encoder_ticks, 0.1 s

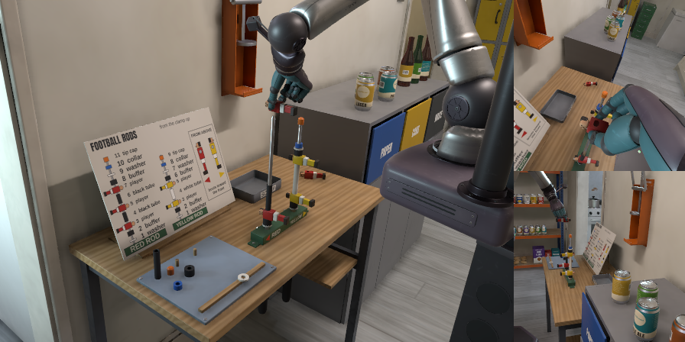R joints 7 33 68 111 110 -90 -7, 445 183 367, 41 8 -91, 20 -98 0, 5, tips 15 33 124, 16 61 125, 7 45 62, -10 42 56, -22 42 51. Torso joints 722. Base. Camera -320 894 652, 69 -60 -41, -64 -77 4
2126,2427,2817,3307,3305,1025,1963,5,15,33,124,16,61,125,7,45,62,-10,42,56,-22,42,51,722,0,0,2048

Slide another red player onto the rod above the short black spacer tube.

2113,2445,2802,3314,3289,1033,1982,0,17,51,118,18,45,119,7,45,63,-10,43,56,-21,42,51,722,0,0,2048
